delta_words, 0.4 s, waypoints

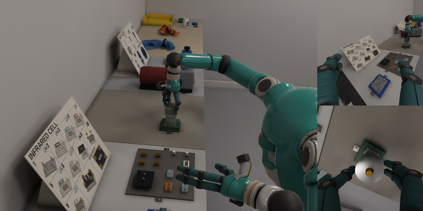R 87 759 1504, 0 100 0, -44 0 90, 64, tips 0 -41 146, 12 39 146, -12 39 147. L 130 555 738, -66 16 74, 74 29 60, 126, tips 0 75 145, 12 -74 147, -12 -74 147. Base. Camera 869, 1 45 89, 100 -3 0

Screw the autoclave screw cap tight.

R ccw 49t500499500i500501500m500501500 L right 0 B500500500
